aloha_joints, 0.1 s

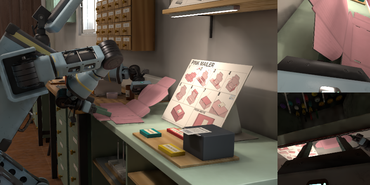R joints 137 -6 -130 136 -148 112 -30, 420 -37 16, 93 0 -36, 0 100 -1, 80. L joints 111 32 -79 61 -54 62 -67, 678 127 35, 11 -78 -61, -99 -14 0, 0. Torso joints 316. Base. Camera 69 -1664 362, 30 94 -15, 95 -30 0
[1.939, 0.563, -1.379, 1.058, -0.949, 1.084, -1.176, 0.00, 2.390, -0.101, -2.270, 2.376, -2.582, 1.953, -0.520, 0.73, 0.316, 0.000, 0.000, 0.000]

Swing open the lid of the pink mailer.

[1.934, 0.645, -1.339, 1.214, -0.908, 1.123, -1.172, 0.00, 2.380, -0.087, -2.276, 2.369, -2.580, 1.906, -0.526, 0.73, 0.316, 0.000, 0.000, 0.000]
